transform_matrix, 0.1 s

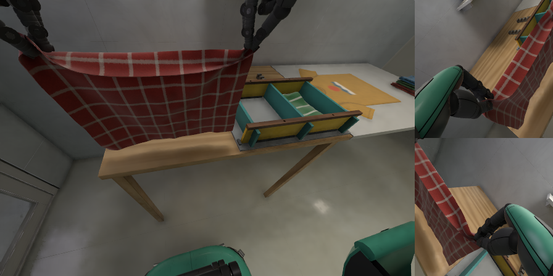R 463 -164 1088, 15 9 -99, 85 49 17, 0, tips 14 42 125, 23 47 124, 6 55 126, -10 43 56, -22 42 51. L 466 147 1083, 14 -9 -99, -85 50 -17, 0, tips 15 -37 126, 25 -51 126, 6 -52 126, -10 -43 56, -22 -42 51. Base. Head -14 33. Camera 211 -21 1152, 62 -20 -76, -23 -97 7
right matrix: -0.502 0.852 0.148 0.463 0.865 0.495 0.087 -0.164 0.000 0.172 -0.985 1.088; gripper: 0.000; thumb: 0.014 0.042 0.125; index: 0.023 0.047 0.124; middle: 0.006 0.055 0.126; ring: -0.010 0.043 0.056; little: -0.022 0.042 0.051
left matrix: -0.509 -0.849 0.141 0.466 -0.861 0.501 -0.086 0.147 0.003 -0.165 -0.986 1.083; gripper: 0.000; thumb: 0.015 -0.037 0.126; index: 0.025 -0.051 0.126; middle: 0.006 -0.052 0.126; ring: -0.010 -0.043 0.056; little: -0.022 -0.042 0.051
base: 0.000 0.000 0.000
head: -0.240 0.580

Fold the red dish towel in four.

right matrix: -0.502 0.852 0.149 0.462 0.865 0.495 0.087 -0.164 0.000 0.172 -0.985 1.088; thumb: 0.016 0.054 0.121; index: 0.022 0.044 0.123; middle: 0.005 0.048 0.123; ring: -0.010 0.044 0.056; little: -0.021 0.041 0.051
left matrix: -0.509 -0.849 0.141 0.465 -0.861 0.501 -0.086 0.147 0.003 -0.166 -0.986 1.083; gripper: 0.001; thumb: 0.017 -0.055 0.120; index: 0.022 -0.043 0.123; middle: 0.006 -0.045 0.123; ring: -0.011 -0.044 0.056; little: -0.021 -0.042 0.051
head: -0.238 0.580
